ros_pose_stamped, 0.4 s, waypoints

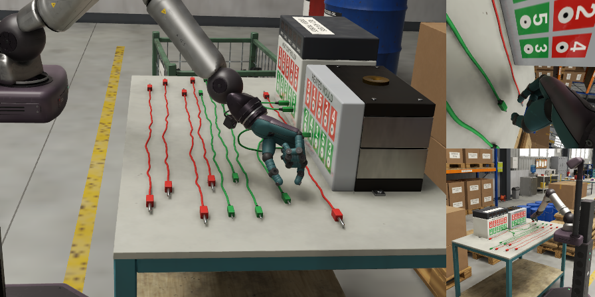R 649 -399 47, 6 -68 -73, 100 9 0, 13, tips 15 27 124, 15 66 125, 6 44 74, -10 40 66, -21 39 60. Base. Camera 357 -1601 574, 12 93 -36, 99 -11 5
pose: {position: {x: 0.6494, y: -0.3991, z: 0.0472}, orientation: {x: 0.627, y: 0.689, z: -0.246, w: 0.269}}
gripper: {position: 0.0128}
thumb: {thumb_x: 0.0152, thumb_y: 0.0272, thumb_z: 0.1239}
index: {index_x: 0.0151, index_y: 0.0663, index_z: 0.1254}
middle: {middle_x: 0.0064, middle_y: 0.0436, middle_z: 0.0743}
ring: {ring_x: -0.0098, ring_y: 0.0404, ring_z: 0.0660}
little: {little_x: -0.0209, little_y: 0.0395, little_z: 0.0598}
base: {forward: 0.0000, left: 0.0000, turn_left: 0.000}

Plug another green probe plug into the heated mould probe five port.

pose: {position: {x: 0.6483, y: -0.3959, z: 0.0120}, orientation: {x: 0.629, y: 0.685, z: -0.248, w: 0.271}}
gripper: {position: 0.0126}
thumb: {thumb_x: 0.0152, thumb_y: 0.0270, thumb_z: 0.1239}
index: {index_x: 0.0152, index_y: 0.0666, index_z: 0.1251}
middle: {middle_x: 0.0064, middle_y: 0.0438, middle_z: 0.0740}
ring: {ring_x: -0.0099, ring_y: 0.0404, ring_z: 0.0659}
little: {little_x: -0.0210, little_y: 0.0395, little_z: 0.0594}
